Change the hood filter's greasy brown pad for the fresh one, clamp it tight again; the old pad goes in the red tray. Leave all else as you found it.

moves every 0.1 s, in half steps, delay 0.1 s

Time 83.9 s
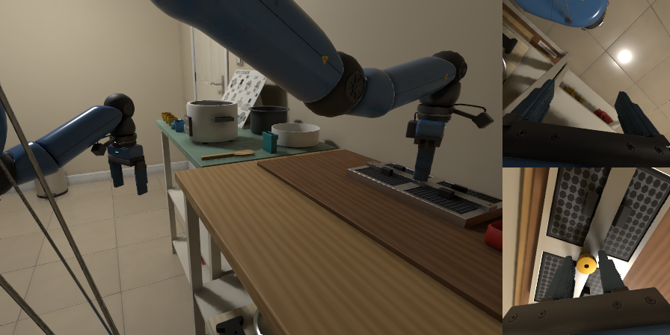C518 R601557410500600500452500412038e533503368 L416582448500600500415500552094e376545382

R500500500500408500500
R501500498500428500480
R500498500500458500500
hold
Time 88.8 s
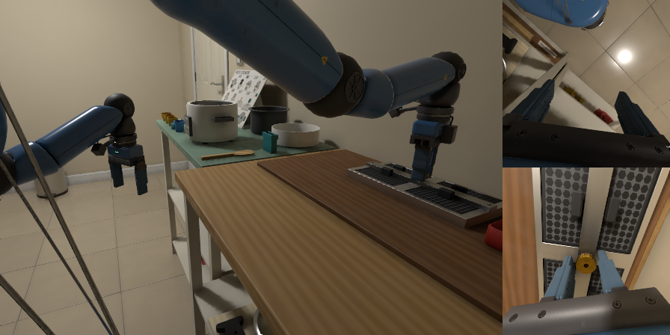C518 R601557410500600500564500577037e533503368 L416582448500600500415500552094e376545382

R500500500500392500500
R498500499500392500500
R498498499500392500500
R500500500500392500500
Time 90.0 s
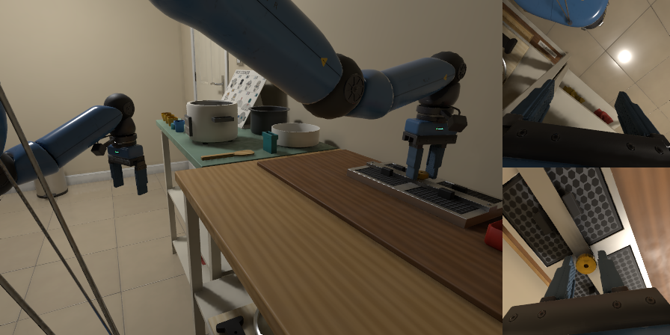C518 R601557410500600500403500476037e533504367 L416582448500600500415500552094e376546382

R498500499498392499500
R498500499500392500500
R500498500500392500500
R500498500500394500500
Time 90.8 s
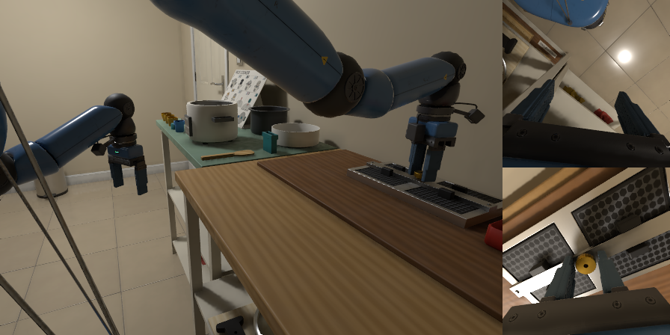C518 R601557410500600500520500402037e533503368 L416582448500600500415500552094e376545382

hold
hold
hold
R500500500500530500500
R500500500500564500500
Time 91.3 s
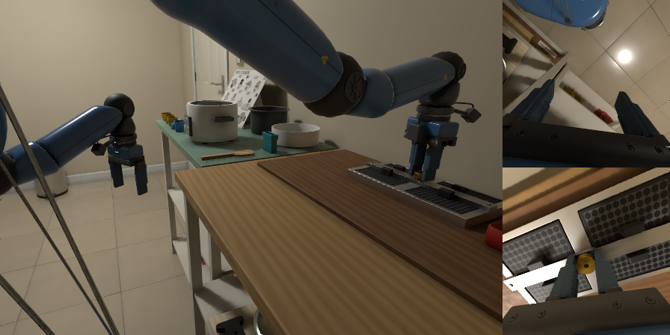C518 R601557410500600500526500403028e533503368 L416582448500600500415500552094e376545382

R500500500500586500500
R500500500500600500500
R500500500500606500500
R500500500500608500500
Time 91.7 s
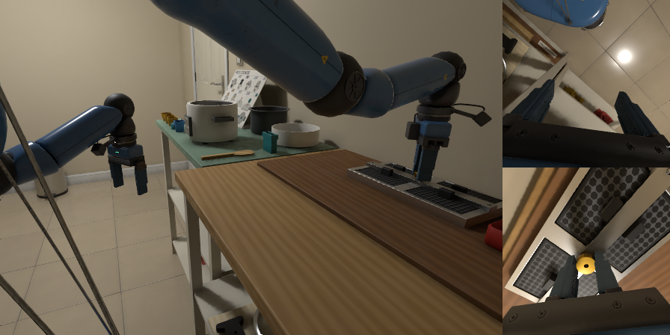C518 R601557410500600500465500406028e533503368 L416582448500600500415500552094e376545382

R500500500500608500500
R500500500500610500500
R500500500500610500500
R500500500500608500500
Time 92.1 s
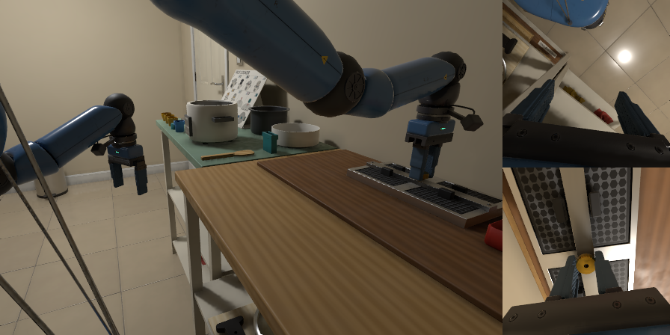C518 R601557410500600500407500463028e533503368 L416582448500600500415500552094e376545382

R500500500500608500500
R500500500500608500500
R500500500500608500500
R500500500500608500500
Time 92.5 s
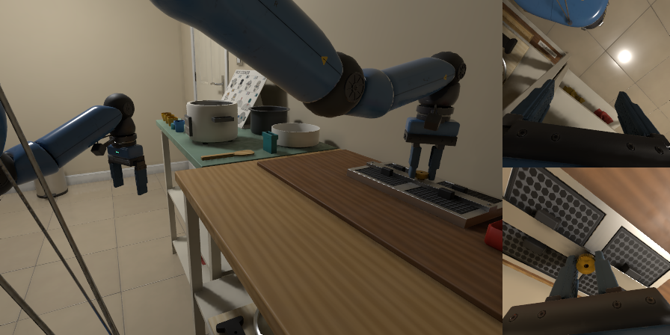C518 R601557410500600500410500544028e533503368 L416582448500600500415500552094e376545382

R500500500500608500500
R500500500500608500500
R501500498500608500500
R501500498500608500500
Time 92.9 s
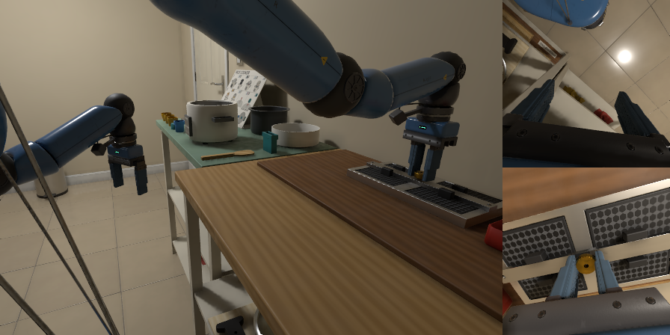C518 R601557410500600500472500596028e533503368 L416582448500600500415500552094e376545382

R501500498500610500500
R501500498500608500500
R501500498500608500500
R501500498500608500500
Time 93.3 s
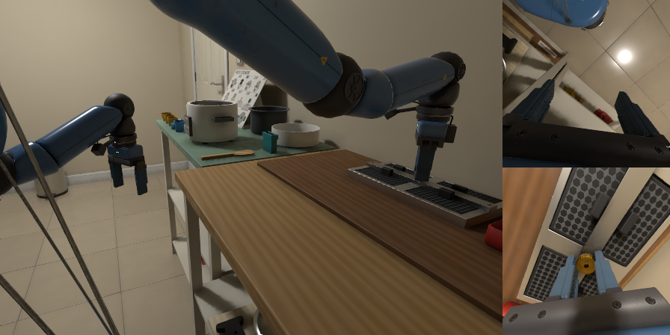C518 R601557410500600500552500585028e533503368 L416582448500600500415500552094e376545382

R501500498500608500500
R501500498500606500500
R501500498500594500500
R501500498500574500510
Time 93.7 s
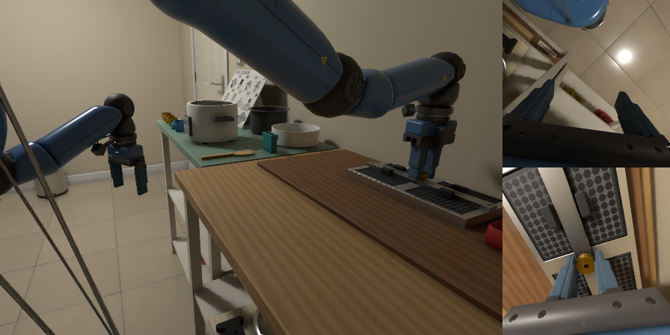C518 R601557410500600500598500520028e533503368 L416582448500600500415500552094e376545382

R501500498500542500509
hold
hold
hold
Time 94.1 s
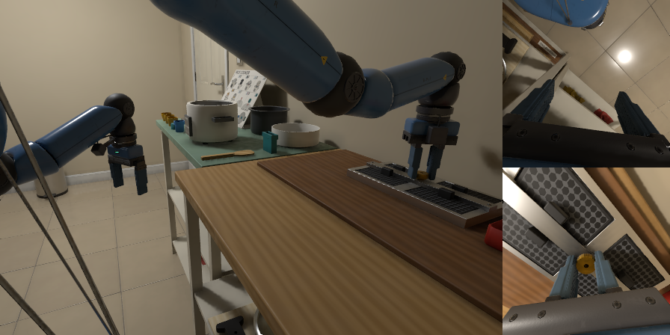C518 R601557410500600500599500485028e533503368 L416582448500600500415500552094e376545382

hold
R498498499500494500500
R497498501500470500500
R499500502500440500500
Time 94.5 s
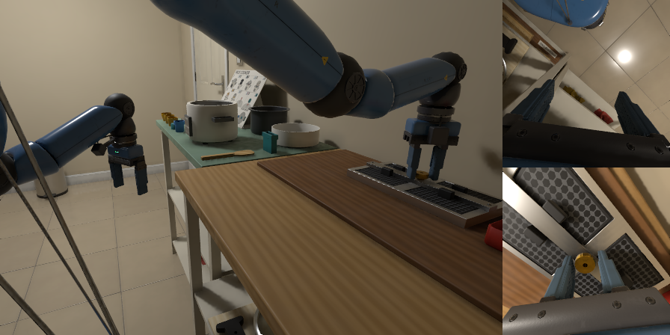C518 R601557409500600500599500486037e533503367 L416582448500600500415500552094e376545382

R500500500500416500500
R500498500500400500500
R500500500500394500500
R500500500500392500500
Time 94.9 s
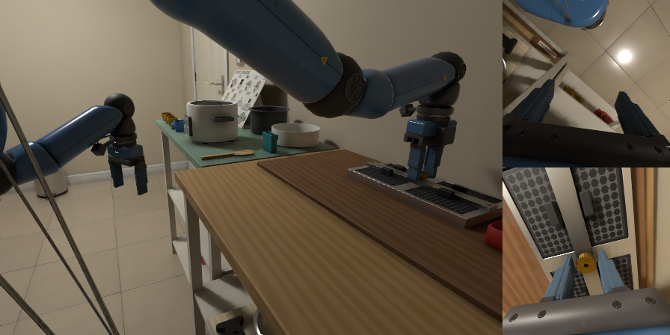C518 R601557410500600500589500545037e533503368 L416582448500600500415500552094e376545382

R500498500500392500500
R500498500500392500500
R498500499500392500500
R498500499500392500500
